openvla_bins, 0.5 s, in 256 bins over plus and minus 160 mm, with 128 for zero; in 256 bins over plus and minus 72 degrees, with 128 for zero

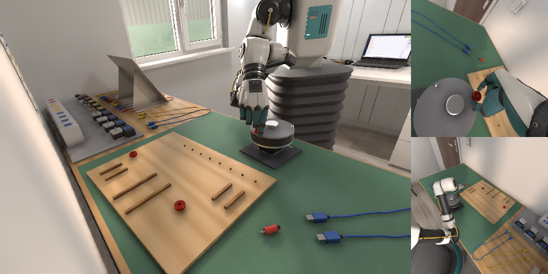R 153 -22 601, 8 87 48, -13 49 -86, 17, tips 15 25 124, 15 69 126, 7 43 70, -10 41 63, -21 39 57. Base. Camera 387, -9 -87 -48

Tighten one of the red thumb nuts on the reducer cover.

129 127 129 120 55 88 44 128 128 128 128 128 128 128 128 129 128 128 130 128 128 129 128 128 128
